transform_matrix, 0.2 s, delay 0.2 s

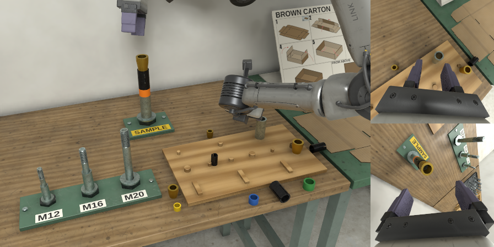R 481 -1 301, -8 41 -91, -25 87 41, 94. L 124 19 126, -4 -74 -67, -100 6 0, 43. Base. Camera -68 915 672, 33 -77 -55, -92 -39 -1
right matrix: -0.964 -0.254 -0.079 0.481 -0.264 0.874 0.408 -0.001 -0.035 0.414 -0.910 0.301; gripper: 0.094
left matrix: -0.044 -0.998 -0.045 0.124 -0.669 0.063 -0.741 0.019 0.742 -0.002 -0.670 0.126; gripper: 0.043
base: 0.000 0.000 0.000

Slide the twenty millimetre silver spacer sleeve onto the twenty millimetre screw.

right matrix: -0.964 -0.254 -0.079 0.480 -0.264 0.874 0.408 -0.001 -0.035 0.414 -0.909 0.301
left matrix: -0.072 -0.994 -0.079 0.101 -0.666 0.107 -0.738 -0.038 0.742 -0.001 -0.670 0.111
